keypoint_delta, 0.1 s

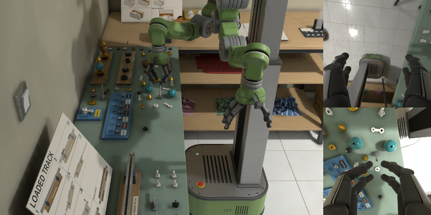R -18 901 1578, 0 100 0, 96 0 -29, 18, tips 18 -17 147, 18 17 147, -18 17 147, -18 -17 147. L 292 806 1111, 0 100 0, -100 0 -6, 126, tips 18 74 147, 18 -74 147, -18 -74 147, -18 74 147. Base. Camera 1016, 0 56 83, 100 1 0

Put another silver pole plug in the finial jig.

R500504500504501499495501502t500501501i500500500m500500500r500500500 L500500500 B500500500
